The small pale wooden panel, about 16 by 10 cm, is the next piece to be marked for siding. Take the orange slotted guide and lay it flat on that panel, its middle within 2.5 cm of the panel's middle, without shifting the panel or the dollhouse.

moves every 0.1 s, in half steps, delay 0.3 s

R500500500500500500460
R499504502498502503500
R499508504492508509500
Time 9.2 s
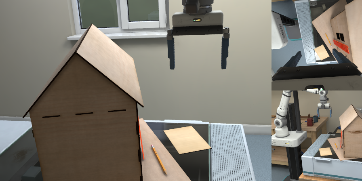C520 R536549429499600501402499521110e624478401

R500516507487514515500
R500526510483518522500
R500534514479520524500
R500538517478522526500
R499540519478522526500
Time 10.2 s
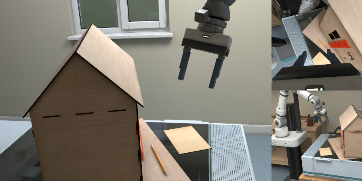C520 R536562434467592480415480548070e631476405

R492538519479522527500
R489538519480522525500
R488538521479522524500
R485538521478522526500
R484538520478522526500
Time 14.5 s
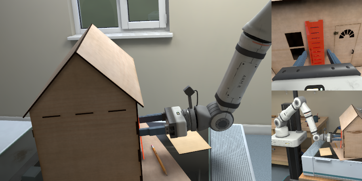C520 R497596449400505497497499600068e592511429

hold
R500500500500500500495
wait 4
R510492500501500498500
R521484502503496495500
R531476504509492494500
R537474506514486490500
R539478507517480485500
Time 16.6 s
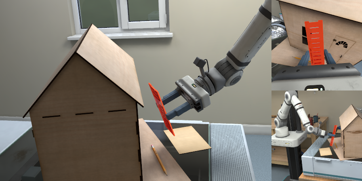C520 R516588455413539470458471586050e612495433

R526512518525474478500
R525516517525474481500
R524518519525474481500
R522522517525474481500
R520522516525474481500
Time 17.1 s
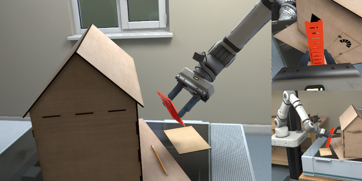C520 R523590460430561463434464566050e615494433

R520524516525474481500
R519524518526474479500
R516526516525474478500
R514528515523474480500
R513530513525474481500
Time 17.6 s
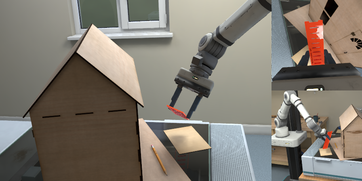C520 R529596464451579465415465540050e613495434

R513530513525474481500
R509530511525474481500
R509532508525474481500
R507530507526474479500
R507528504525474481500
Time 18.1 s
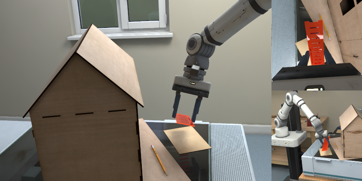C520 R533603469474593475404476512050e608498433

R502526504522478481500
R501520503519482486500
R502514501514486490500
R503508499509492494500
R501504498
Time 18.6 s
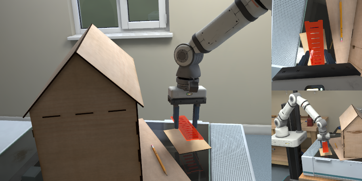C520 R534611470494600493401493486050e601502430

R500502500501498498500
hold
hold
hold
R502512501
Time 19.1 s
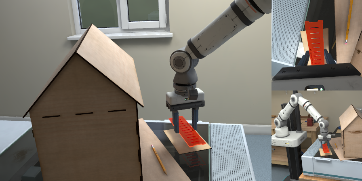C520 R534613471500600500402500479050e599503429

R502524504
R501532506
R501530503500498500500
R500524500
R500514500
hold
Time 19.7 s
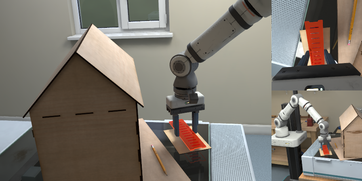C520 R534617471500600500402500478050e598505430

hold
hold
R501500498500500500510
hold
hold
hold
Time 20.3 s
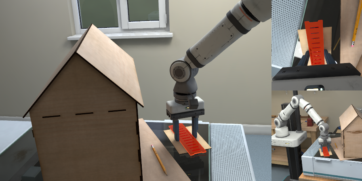C520 R534621471500600500403500478050e597507431

R499490502500500500525
R500472500
R500450500
R500428500
R500418500
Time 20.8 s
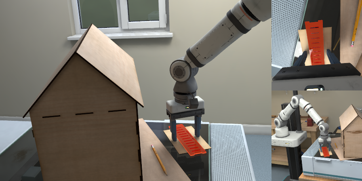C520 R534619471500600500403500477073e597507431

R500420500
R500436500
R499456502
R500476500
hold
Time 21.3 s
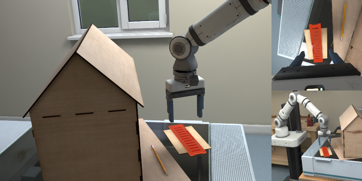C520 R534601471500600500403500478085e602499427

hold
hold
hold
hold
hold
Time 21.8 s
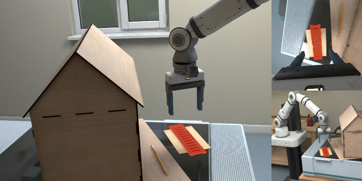C520 R535597471500600500403500478085e604497426

hold
hold
hold
hold
hold
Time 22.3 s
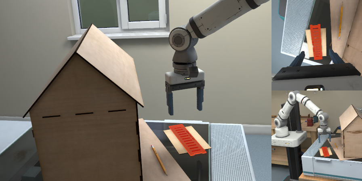C520 R534597471500600500403500478085e604497426

done
